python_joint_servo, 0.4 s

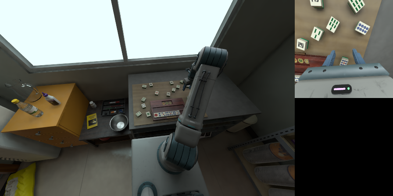R joints 29 47 -1 86 1 47 -42, 570 -284 74, 0 0 -100, 21 -98 -1, 56. Torso joints 531. Base. Camera -2 142 735, 61 -7 -79, -11 -99 0
arm.servo_j([0.500, 0.826, -0.013, 1.504, 0.017, 0.817, -0.733])
arm.gripper.move(0.056)
torso.move(0.531)
base.move(0.000, 0.000, 0.000)

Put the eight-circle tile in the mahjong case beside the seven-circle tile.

arm.servo_j([0.461, 1.065, -0.120, 1.046, 0.127, 1.036, -0.334])
